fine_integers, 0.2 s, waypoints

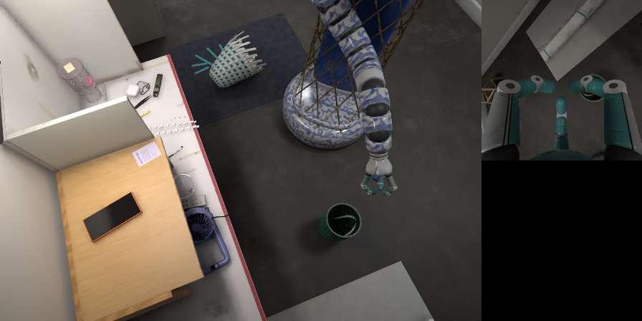R 703 302 693, 56 44 -71, -27 -71 -65, 22, tips 0 -19 133, 17 10 133, -17 10 132. Camera 1192 -3 1821, -33 -19 -92, -41 91 -4
70321,30239,69309,-23721,6085,-6164,2234,0,-1903,13257,1667,952,13279,-1676,956,13233

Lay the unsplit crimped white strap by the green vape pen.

71411,26559,70614,-24129,5819,-6527,2417,0,-1925,13245,1753,952,13279,-1757,1041,13232
